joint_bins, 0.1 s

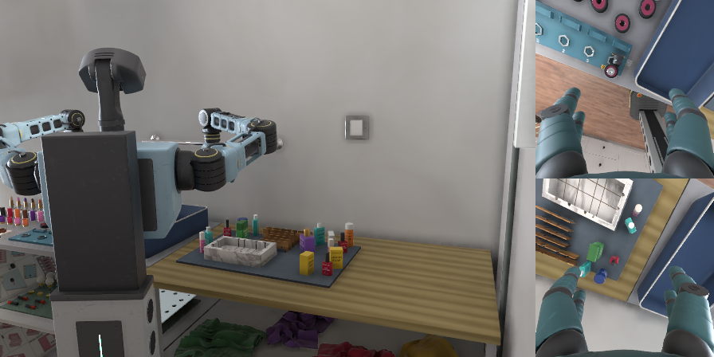R joints 104 37 -93 79 100 -98 -47, 541 -195 246, 0 0 -100, 0 100 0, 112, tips 19 -66 131, 19 66 131, -19 66 131, -19 -66 131. L joints 110 53 -98 89 -78 98 -54, 508 286 254, 0 0 -100, 0 -100 0, 112, tips 19 66 131, 19 -66 131, -19 -66 131, -19 66 131. Torso joints 657. Base. Camera -1180 -402 599, 98 1 -20, 0 -100 -2

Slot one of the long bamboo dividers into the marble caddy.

128 129 128 128 128 128 124 231 128 133 128 128 123 128 128 123 128 128 133 128 128 128 128 128 128 128 128 255 128 128 128 128 128 128 128 128 128 128 128 128 128 128 128 128
